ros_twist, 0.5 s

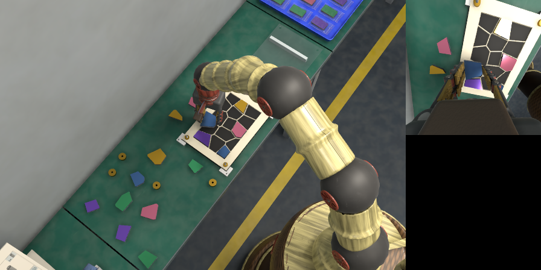R 548 -304 58, 0 0 -100, -100 -3 0, 47. Base. Camera 261 308 1520, 18 -34 -92, -92 -40 -3

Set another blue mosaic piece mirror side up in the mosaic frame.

twist: {linear: {x: -0.013, y: 0.023, z: -0.009}, angular: {x: 0.00, y: 0.00, z: -0.47}}
gripper: {position: 0.043}
cmd_vel: {linear: {x: 0.000, y: 0.000}, angular: {z: 0.000}}
